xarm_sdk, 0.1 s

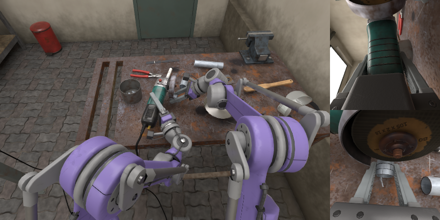R 582 -85 17, 26 65 -72, 94 -34 4, 35. L 509 14 92, 92 39 -1, -1 1 -100, 60. Camera 34 -5 665, 59 -4 -80, -7 -100 0
right.set_servo_cartesian([581.9, -84.9, 17.3, 177.2, -44.1, 71.9])
right.set_gripper_position(374)
left.set_servo_cartesian([509.1, 14.4, 91.9, -90.3, 0.8, -67.0])
left.set_gripper_position(641)

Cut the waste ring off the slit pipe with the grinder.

right.set_servo_cartesian([581.3, -84.8, 17.4, 177.1, -44.0, 72.0])
right.set_gripper_position(270)
left.set_servo_cartesian([499.4, 17.0, 93.6, -89.2, 0.8, -66.5])
left.set_gripper_position(534)
